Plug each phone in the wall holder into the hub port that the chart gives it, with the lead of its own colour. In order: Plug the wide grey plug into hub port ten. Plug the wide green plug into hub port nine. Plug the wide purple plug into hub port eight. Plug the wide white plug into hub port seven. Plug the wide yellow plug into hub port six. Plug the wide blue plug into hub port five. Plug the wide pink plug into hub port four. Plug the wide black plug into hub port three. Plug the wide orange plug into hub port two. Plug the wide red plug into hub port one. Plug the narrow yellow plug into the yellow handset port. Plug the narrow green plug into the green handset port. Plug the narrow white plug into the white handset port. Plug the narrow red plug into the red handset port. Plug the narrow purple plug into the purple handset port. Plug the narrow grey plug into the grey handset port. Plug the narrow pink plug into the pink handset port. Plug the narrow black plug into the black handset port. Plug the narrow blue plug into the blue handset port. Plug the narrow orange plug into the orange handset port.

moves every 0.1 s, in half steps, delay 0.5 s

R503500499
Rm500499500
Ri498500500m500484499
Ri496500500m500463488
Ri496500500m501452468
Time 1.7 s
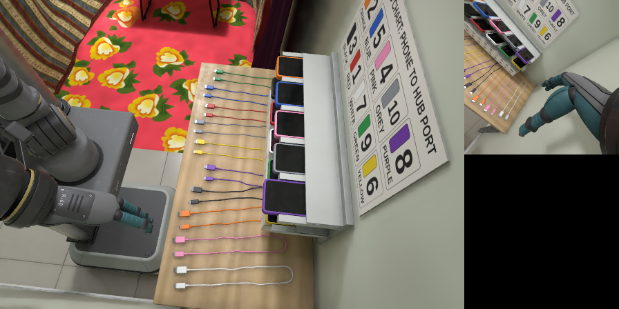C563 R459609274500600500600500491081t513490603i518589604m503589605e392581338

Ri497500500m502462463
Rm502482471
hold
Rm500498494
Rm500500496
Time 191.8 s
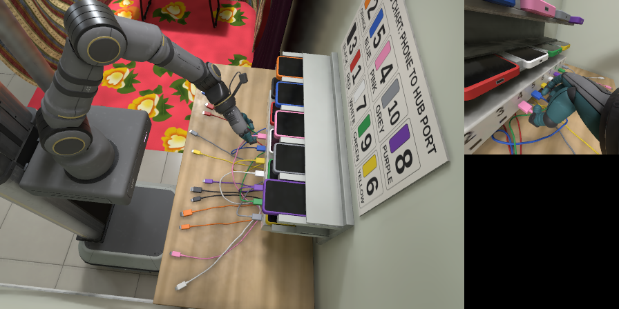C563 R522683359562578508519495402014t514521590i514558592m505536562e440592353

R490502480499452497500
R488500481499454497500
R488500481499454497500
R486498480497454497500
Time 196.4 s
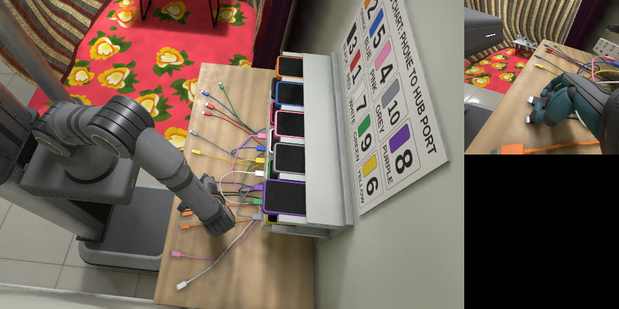C563 R480708324452587516529498596006t515526589i515552590m505536561e455608314

R500498500t499504501i500495500
R501496498
Ri500495500
R500498500t500502500i501495500
R497502508t500498499i500498499
R495504515t501501498i501497498m500500498
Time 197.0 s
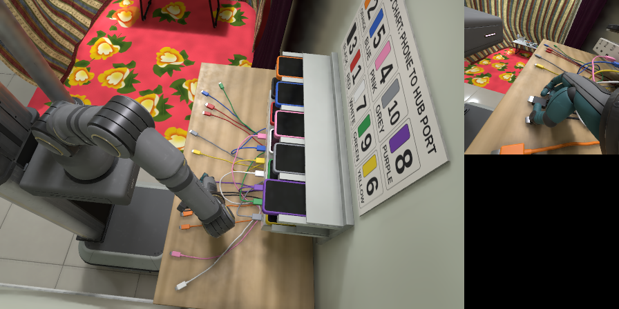C563 R480708324453587516529498596010t515523590i515556592m505537562e455608314

R492506523m500500497
R492506523t501504499i501497499
R494508517t500503499m500500497
R497510509m500500497
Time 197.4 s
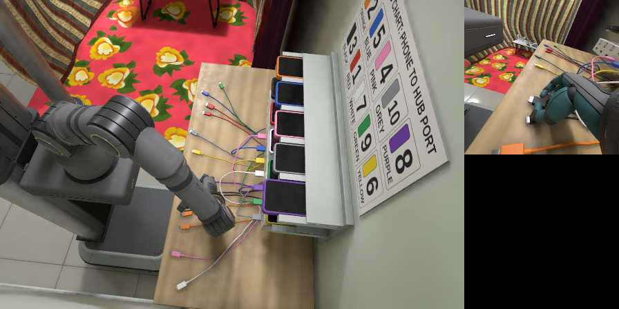C563 R480707324453587516529498596005t514526591i515552592m506537562e455608314

R499512504i500498499
Rm500500498
hold
hold
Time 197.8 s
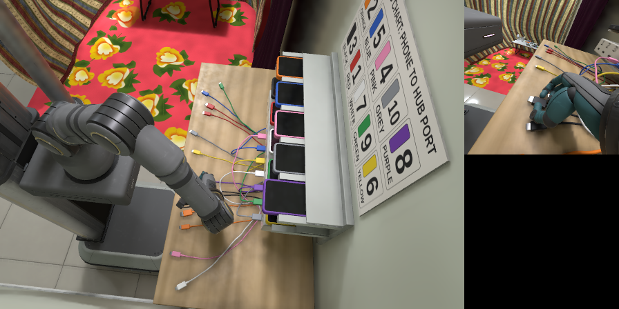C563 R479708327453587516529498596006t515525590i515551591m506537560e455607315

R500504500
hold
hold
Rt500506498i501495498
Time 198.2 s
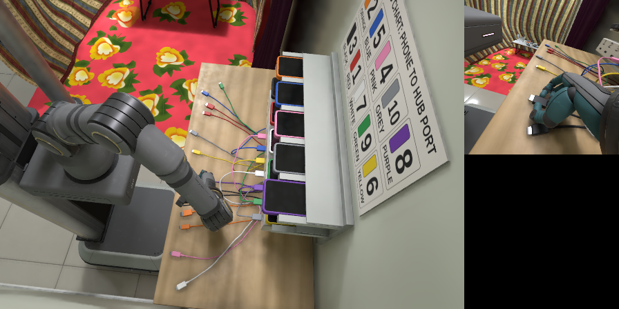C563 R479709328453587516529498596006t515525590i515551591m506537557e455608316

Rt500510496i501491496m500500499
R500502500t501512495i502489495m500501498
R500498500m500500498
R500494500m500500498
R500488500m500500498
R500482500
R500476500
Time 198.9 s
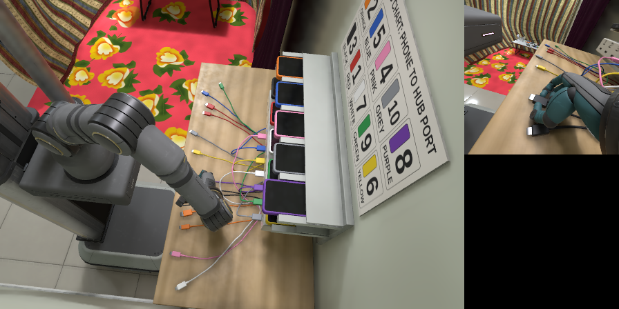C563 R479709328453587516529498596006t515525590i515551591m505537556e455608316

R500474500
R500474500
R501480498
hold
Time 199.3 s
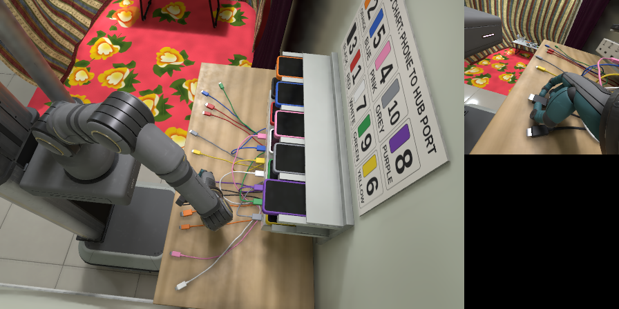C563 R479708328453587516529498596006t515526590i517551592m505537553e455607316

hold
hold
R500500500
hold
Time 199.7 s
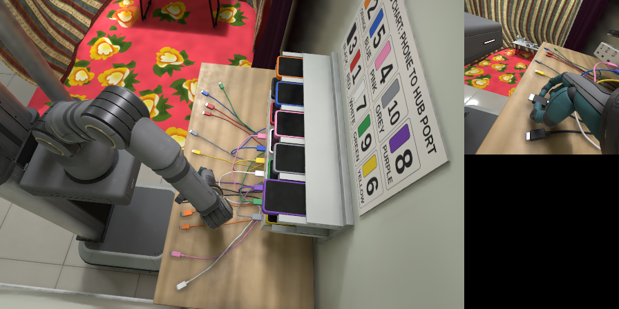C563 R479704328453587516529498596006t515526590i517551592m505537553e453605317

hold
R504478501
R511454506502504501500
R529428514506518502500
R547418525509538503500
R562424534514554503500
R567438538514564503500
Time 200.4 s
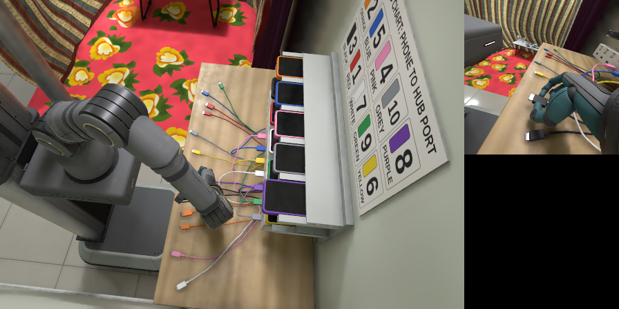C563 R479703328453587516529498596006t515526590i517551592m505537553e453604317

R566456542515570501500
R562470542515572501500e470476502
R557480543513572498500
R553488542511572498500
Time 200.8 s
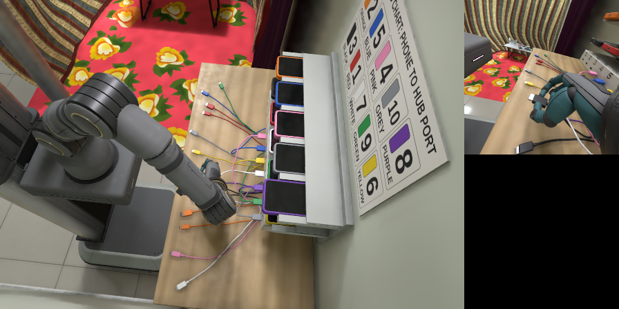C563 R484692331454586524541496591006t515526590i517551592m505537553e449600319

R550492540510572497500
R546496539507572498500
R540498537505572498500
R538500538503570499500
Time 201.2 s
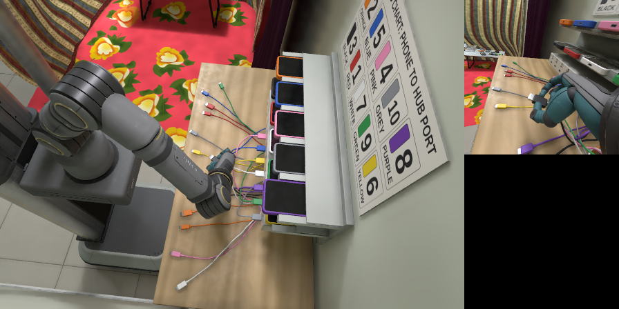C563 R495685339468582547572490568006t515526590i517550592m505537553e445595320

R533502534503568499500
R529502533502564501500
R524502527502558501500
R521502526501554503500
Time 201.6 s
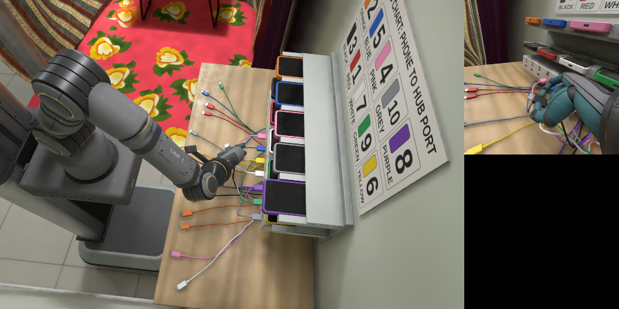C563 R505683346491580560593486533006t515526590i517550592m505537553e440591323

R519504524499550502500
R517502523499548502500
R516502520499544502500
R514500520501542503500
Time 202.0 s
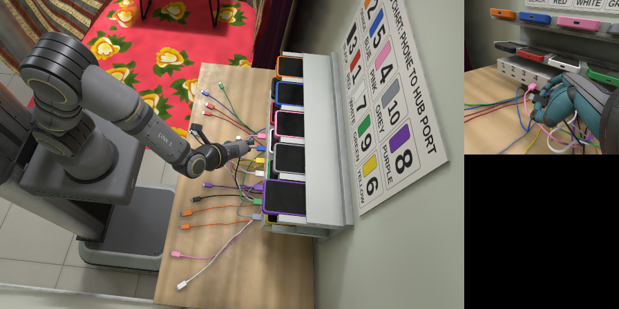C563 R511683351515579560599485496005t515526590i517550592m505537553e435588327

R515500518501542503500
R514500520501542503500
R515500518501544503500
R514502520501544503500
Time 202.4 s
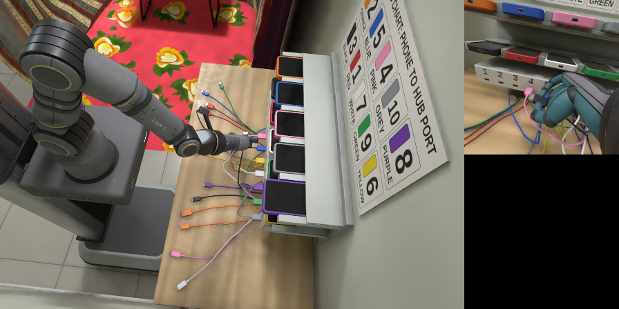C563 R515683355530579554594486468005t515526590i517550592m505537553e434587333

R514502520501546503500
R512502519501546503500t503511495i501490494
R512502521503550503500
R511502523503554503500
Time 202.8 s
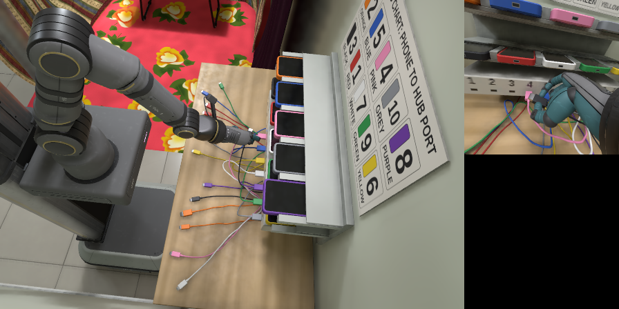C563 R518683358541579546584487447005t514526590i517550592m505537553e433587339

R512502525504560506500
R510504527504564506500
R507506528504568506500
R500508530505570504500
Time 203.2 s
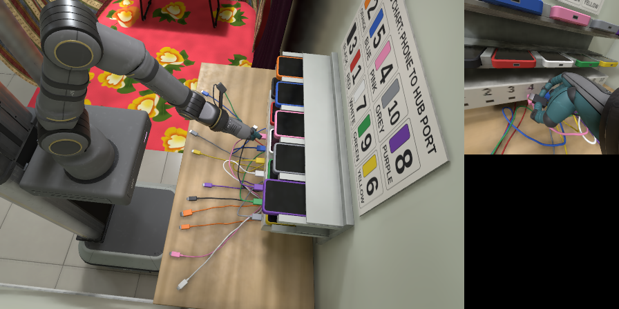C563 R521684361551579535568489427005t515526590i517550591m505537553e435588346

R494510530507572504500
R490512528507572504500
R486518527507566504500
R487524525506558502500
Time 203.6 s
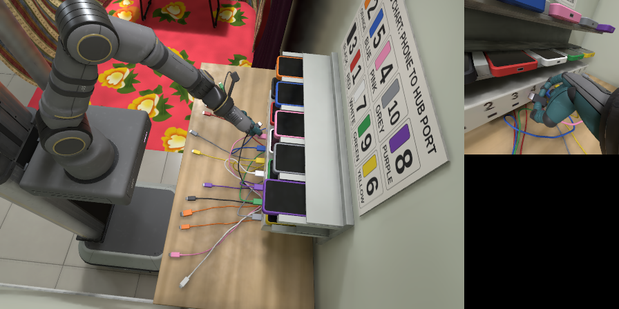C563 R524684365558579518540492409005t515526590i518550591m505537553e438591352

R503532516504540501500
R518534508
R523526501
hold
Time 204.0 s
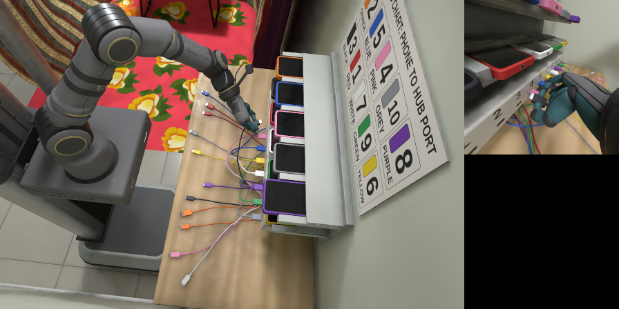C563 R523685369559580497501496400005t515526590i518550591m505537553e445598359

Rt503512495i499490494
R501500498
hold
hold
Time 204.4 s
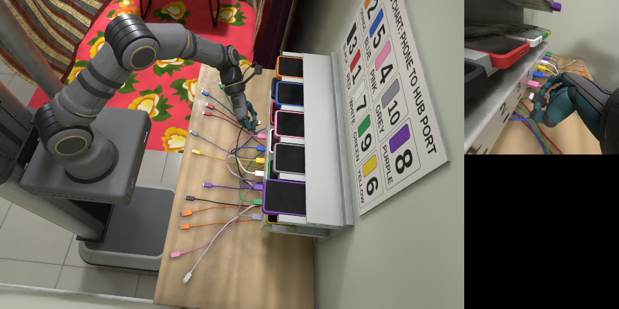C563 R524691372557581486479498402005t515526590i518550591m505537553e451607365

hold
hold
R505500498500494500500
R510502497500490500500
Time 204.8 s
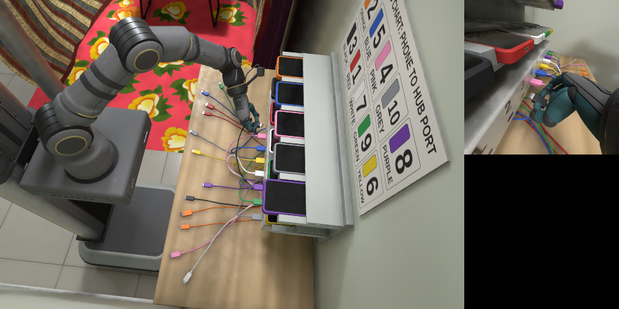C563 R525692372557581486479498402006t516526591i515550591m505537553e453609365

R512504496501486498500
R511506498501486498500
R508504496
R505502498500494500500
hold
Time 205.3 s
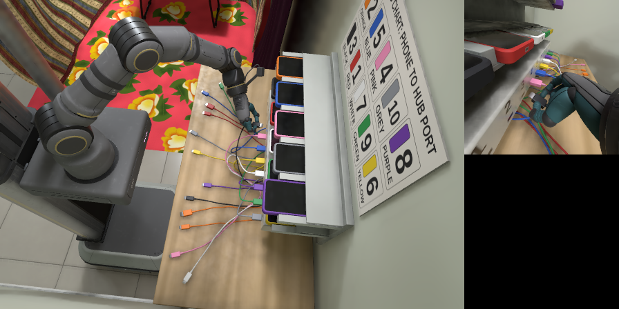C563 R525692372557581486479498402006t517525591i515550591m505537553e453609365

hold
hold
hold
hold
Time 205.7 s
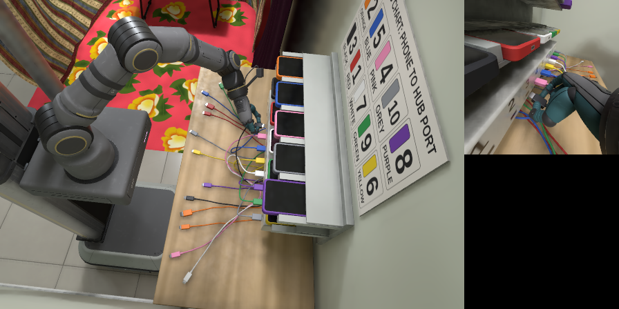C563 R527693372558581491487498401006t517525591i515550591m505537553e453608364

R503498499
R505498498
R507500498t500512494i502490495
R507500498
R509496499
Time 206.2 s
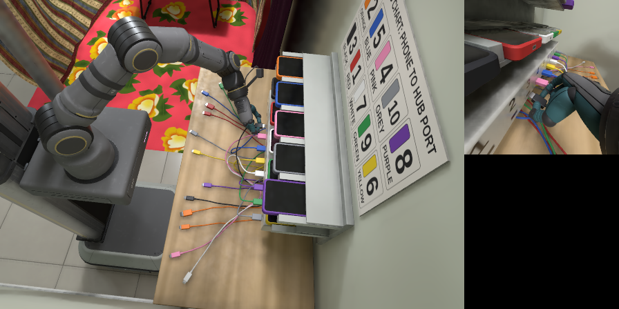C563 R527693372558581491488498401006t517525591i515550591m505537553e453608364

R510492497
R508492494
R507492492
R506492494
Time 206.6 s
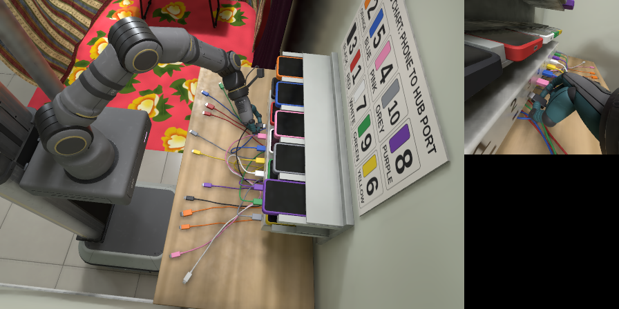C563 R527693372558581491488498401006t517525591i515550591m505537553e453609364

hold
R506496496
hold
R505498498
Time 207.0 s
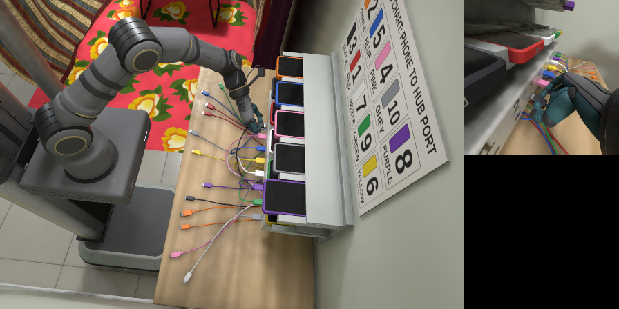C563 R528692372558581491488498401006t516526591i515550592m505537553e453609364

hold
hold
hold
hold
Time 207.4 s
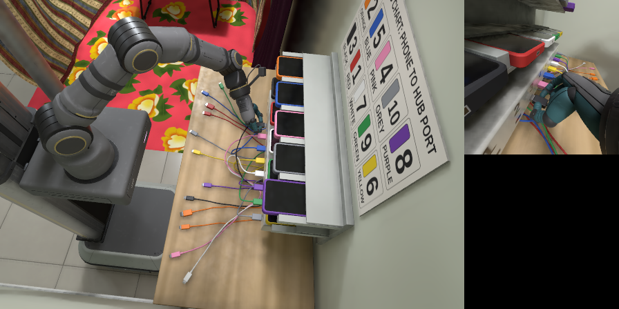C563 R528691372558581491488498401006t515526591i515551592m505537553e453608364

hold
R503498497t502516492i503485490
R505498498t502517491i504484489
R507498498t502519491i504483489
